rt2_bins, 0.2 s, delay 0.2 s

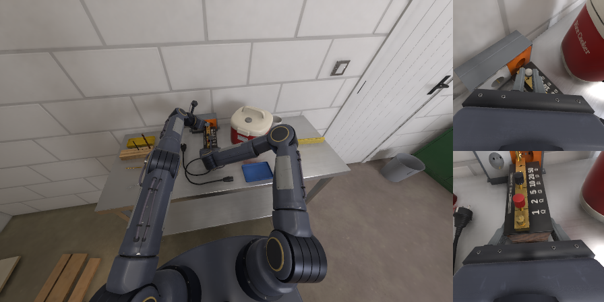R 651 -86 31, 81 -12 -57, -15 -99 0, 80. L 785 -90 117, 46 -62 -64, -80 -60 0, 15. Base. Camera 51 -21 688, 64 -17 -75, -26 -97 0

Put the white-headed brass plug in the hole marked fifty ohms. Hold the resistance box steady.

0 128 128 128 128 128 128 98 128 128 125 128 128 128 255 128 128 128
